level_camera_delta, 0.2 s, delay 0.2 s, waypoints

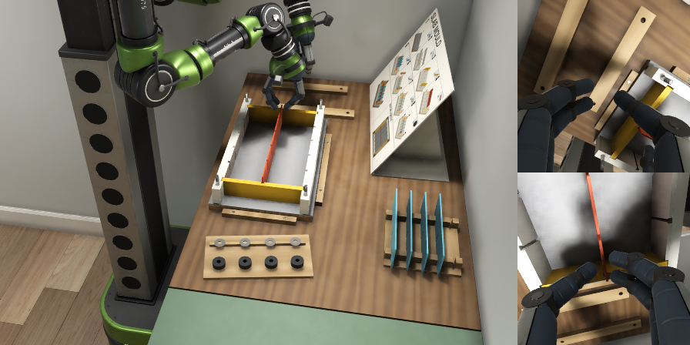R 57 866 1307, -11 99 3, -96 -11 24, 13, tips 0 -16 146, 12 14 146, -12 14 146. L 126 823 1434, 12 99 7, 26 4 -97, 22, tips 0 20 145, 12 -19 146, -12 -19 146. Base. Camera 1833, 0 64 76, 100 0 0

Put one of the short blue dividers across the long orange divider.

R519485462542563494499t500500500i500499500m500499500 L501500500500501500501t500500500i500500500m500500500
